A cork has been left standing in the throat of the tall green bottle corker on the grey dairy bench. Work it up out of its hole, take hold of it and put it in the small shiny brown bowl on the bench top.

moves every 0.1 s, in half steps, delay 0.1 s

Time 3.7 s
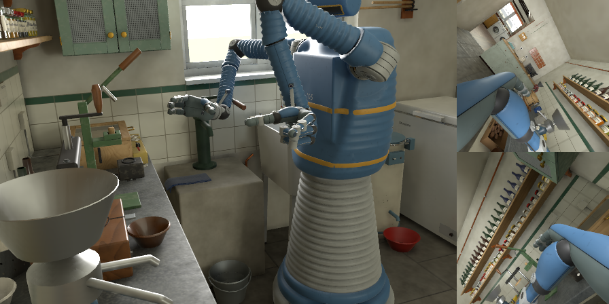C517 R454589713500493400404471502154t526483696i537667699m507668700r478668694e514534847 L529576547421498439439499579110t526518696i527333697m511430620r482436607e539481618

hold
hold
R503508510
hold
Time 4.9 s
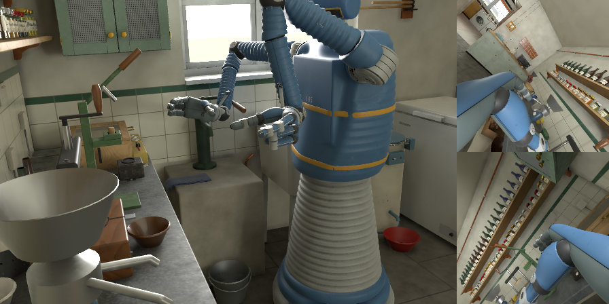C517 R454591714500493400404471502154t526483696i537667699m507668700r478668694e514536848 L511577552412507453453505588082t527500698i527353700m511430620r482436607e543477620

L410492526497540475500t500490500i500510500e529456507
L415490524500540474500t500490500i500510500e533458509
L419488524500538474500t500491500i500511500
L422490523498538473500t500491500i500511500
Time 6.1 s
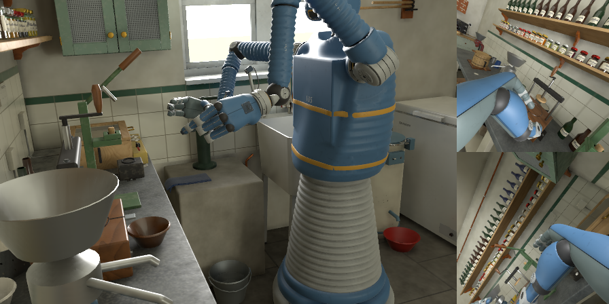C517 R454591714500493400404471502154t526483696i537667699m507668700r478668694e514536848 L465578566413546516524513596028t526464698i527390700m511430620r482436607e562457615

L414488522495536474500t501490499i501506499m500500498r500500498e521496448
L411488525495536474500t500501501i499494501m500500502r500500502e514504437
L406488525495536474500t499500501e509514424
L400488529497536475500t499502501e503528406
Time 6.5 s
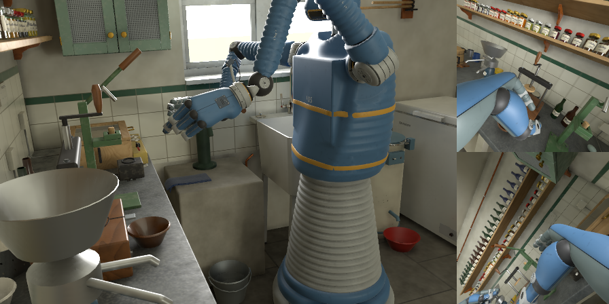C517 R454591714500493400404471503154t526483696i537667699m507668700r478668694e514536848 L450578571427559534547508588018t527457697i529397699m511430618r482436605e567454606

L394490533496536477500
L391492536496534479500
R505506509 L390490538497530481500
L390490538496522488500
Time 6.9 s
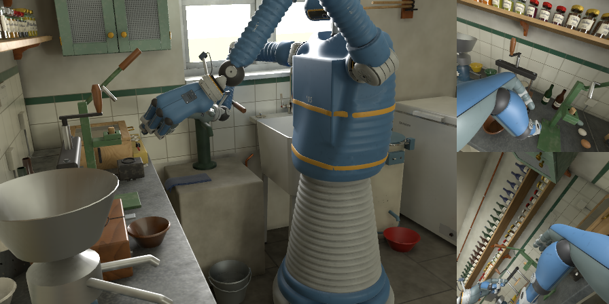C517 R454591714499493400404471503154t526483696i537667699m507668700r478668694e515536848 L433579578446569548566500575022t526459698i528392700m511430620r482436607e570459587

L391490541
L401492544499504502500
L415496546
L443496535
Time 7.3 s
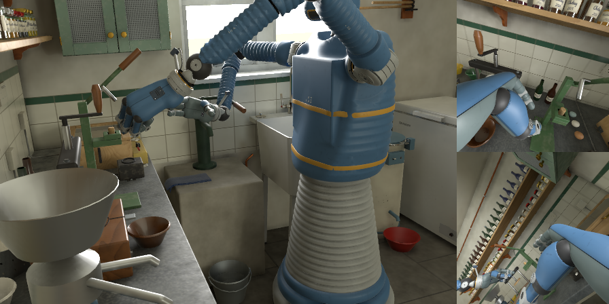C517 R454591714499493400404471503154t526483696i537667699m507668700r478668694e515536848 L414579585458574552574495567022t526459698i528392700m511430620r482435607e565473573

L470496520
hold
hold
R503506508
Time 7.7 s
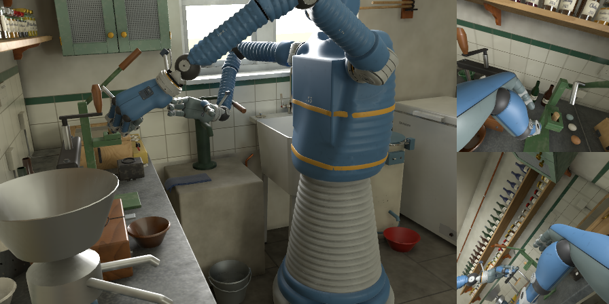C517 R454591714500493400404471502154t526483696i537667699m507668700r478668694e515536848 L407579589457573552574496567022t526459698i528392700m511430620r482435607e560477576

hold
hold
hold
R505506509 L504494506
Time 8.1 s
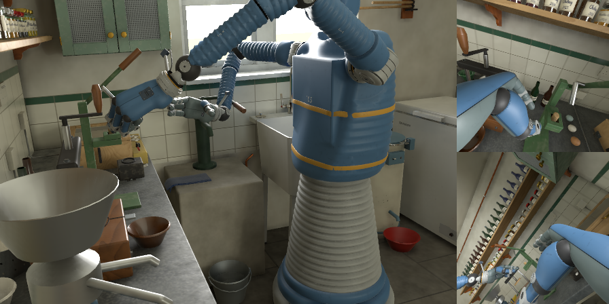C517 R454591714500493400404471502154t526483696i537667699m507668700r478668694e515536848 L407579589456573552574496568022t526459698i528392700m511430620r482435607e559476577

L505492509
L507492509
hold
L504494506
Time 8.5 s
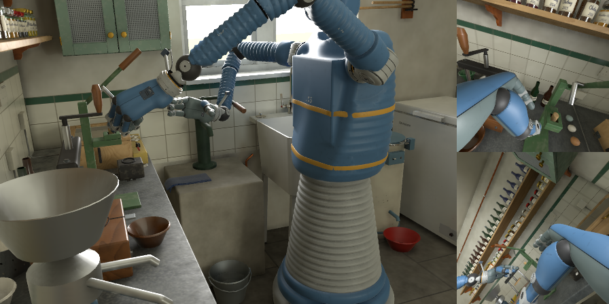C517 R454591714500493400404471502154t526483696i537667699m507668700r478668694e515536848 L407578589456573552573496568022t526459698i528392700m511430620r482435607e559476578

hold
hold
Lt510500500i504502499
hold
Li504502500
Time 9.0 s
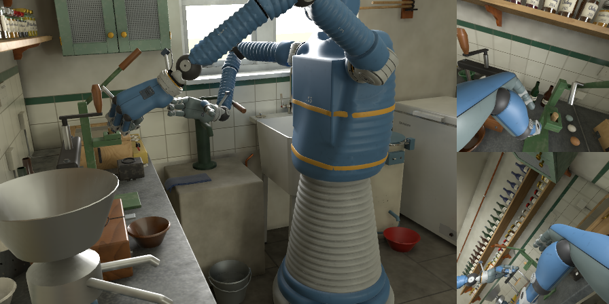C517 R454591714500493400404471502154t526483696i537667699m507668700r478668694e515536848 L407578589456573552573496568022t532459698i530393699m511430620r482435607e559475578

Li504500501
hold
Li503500500
hold
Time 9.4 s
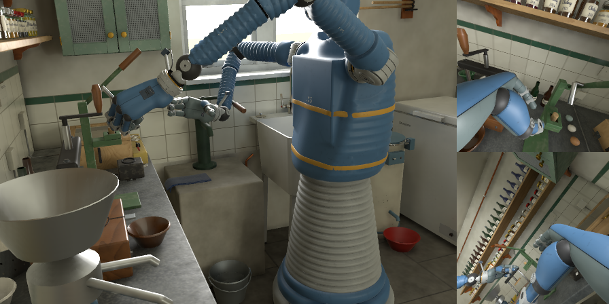C517 R454591714500493400404471502154t526483696i537667699m507668700r478668694e515536848 L407578589456573552573496568021t536459698i536394700m511430620r482435607e559475578

hold
Li501500500
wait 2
R500484504
R497462497
R496434490
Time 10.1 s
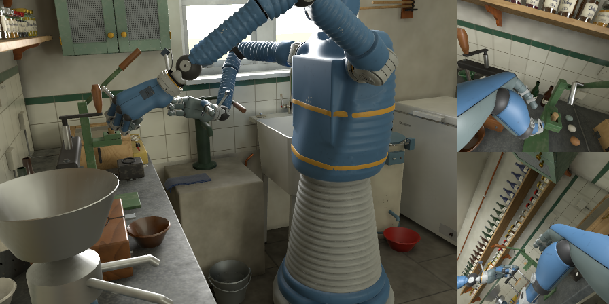C517 R454589714500493400404471503154t526483696i537667699m507668700r478668694e515536849 L407578590456573552573496568021t536459698i537394700m511430620r482435607e559475578

R494416483
R494404478
R493398474 L505498498
R490396470 L505500493
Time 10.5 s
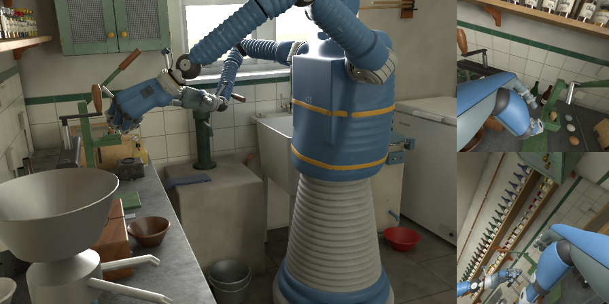C517 R452576711500493400404472502154t526483696i537667699m507668700r478668694e519531852 L407578591456573552574496568021t536459698i537394700m511430620r482435607e559476578

R488396470
R488394471
R489394474
R492394477 L503496503
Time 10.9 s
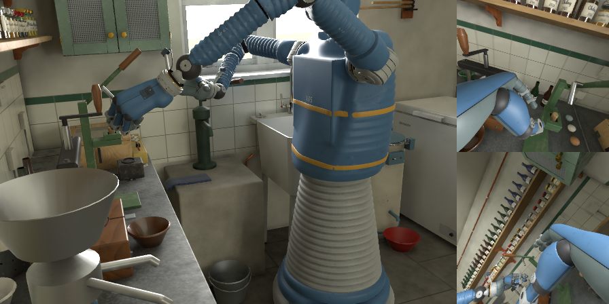C517 R449557705500494400404472502154t526483696i537667699m507668700r478668694e524525855 L407578590456573552573496568021t536459698i537394700m511430620r482435607e559477577

R492392477
R491394475
R489398474
R491408475
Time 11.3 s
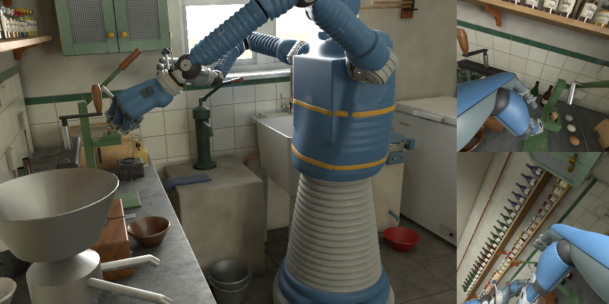C517 R447542702500494400404472502154t526483696i537667698m507668700r478668694e525521855 L407578590456573552573496568021t536459698i537394700m511430620r482435607e559476577

R495422481
R498448488
hold
hold
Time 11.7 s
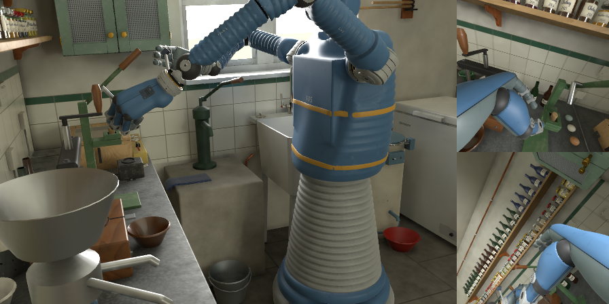C517 R446530699500494400404472502154t526483696i537667698m507668700r478668694e526516854 L407578590456573552573496568021t536459698i537394700m511430620r482435607e559476577

hold
hold
hold
hold
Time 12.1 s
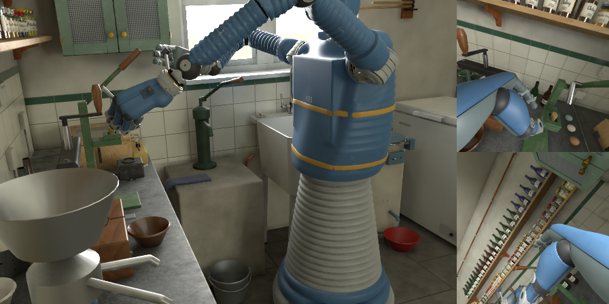C517 R446530699499493400404472503154t526483696i537667698m507668700r478668694e526515854 L407578590456573552573496568021t536459698i537394700m511430620r482435607e559476577

hold
R507494499
R508494497
hold
hold
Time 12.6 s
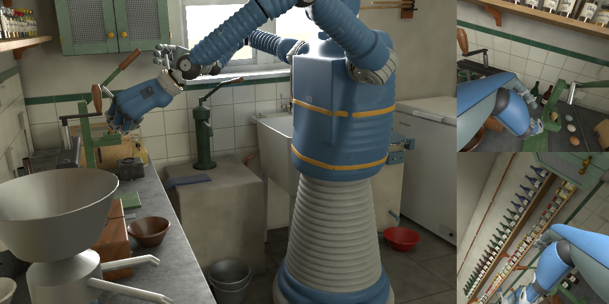C517 R446529699499493400404472503154t526483696i537667698m507668700r478668694e526515854 L407578590456573552573496568021t536459698i537394700m511430620r482435607e559476577

hold
hold
L493504512
L482512523
L471520536
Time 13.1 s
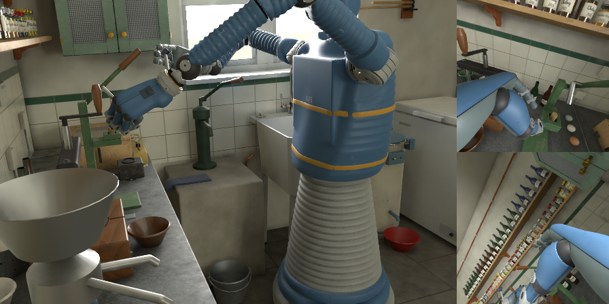C517 R446529699499493400404472503154t526483696i537667698m507668700r478668694e526515854 L406578591456573552574496568021t536459698i537394700m511430620r482435607e559476578

L464522542
L461518543
L463516544
L467512541
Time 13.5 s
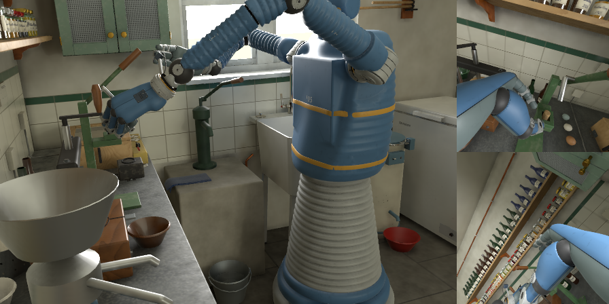C517 R446529699499493400404472503154t526483696i537667698m507668700r478668694e526515854 L399583598456573552574496567021t536459698i537394700m511430620r482435607e552480583

L471508536
L477504532
L482500523
L490498515
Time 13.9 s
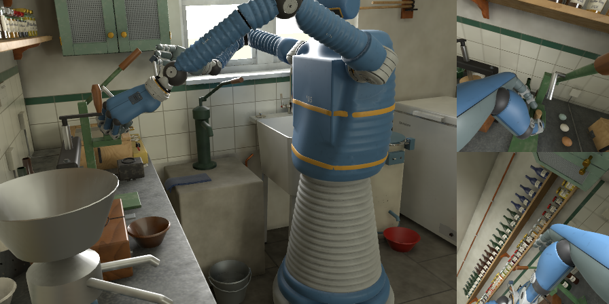C517 R446529699499493400404472503154t526483696i537667698m507668700r478668694e526515854 L394584604456573552574496567021t536459698i537394700m511430620r482435607e547484589

hold
hold
hold
hold
hold
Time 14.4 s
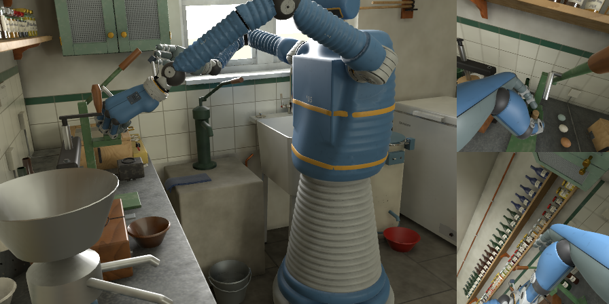C517 R446529699499493400404472503154t526483696i537667698m507668700r478668694e526515854 L393585606456573552574496568021t536459698i537394700m511430620r482435607e546484591

L505498498
L504498495
hold
hold
hold
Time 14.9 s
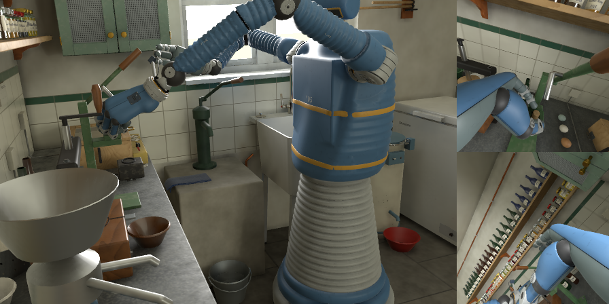C517 R446529699499493400404472503154t526483696i537667698m507668700r478668694e526515854 L393585605456573552573496568021t536459698i537394700m511430620r482435607e546484591

hold
Lt498494501i500504500
Lt498492500i501508498
L504496500t499491500i501508498
Lt500489499i500508498
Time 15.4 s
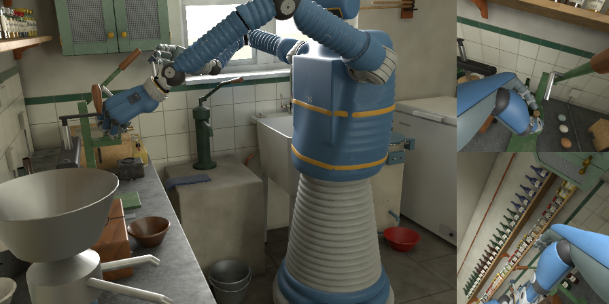C517 R446529699499493400404472503154t526483696i537667698m507668700r478668694e526515854 L393585605456573552573496568010t534452699i538402698m511430620r482435607e546485591

Lt501489499i500506499
Lt501488498i500506498
Lt502486497
Lt503486497i499507498
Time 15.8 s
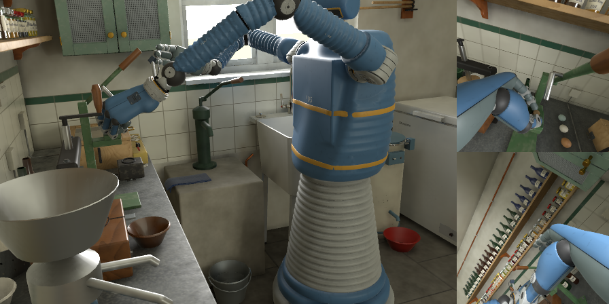C517 R446529699499493400404472503154t526483696i537667698m507668700r478668694e526515854 L393585605456573552573496568003t535445699i538403698m511430620r482435607e546484591

Lt503486497
Lt503486496
hold
L504498500
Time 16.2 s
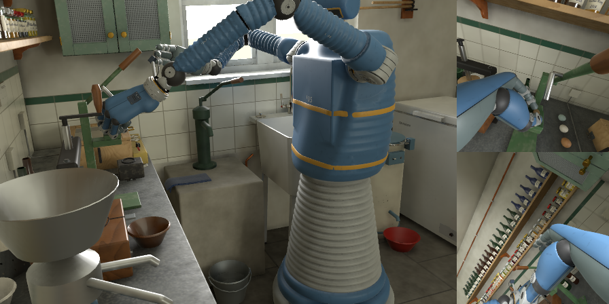C517 R446529699499493400404472503154t526483696i537667698m507668700r478668694e526515854 L393585605456573552573496568001t536442699i538400699m511430620r482435607e546484591

hold
hold
L504488500
L504478500
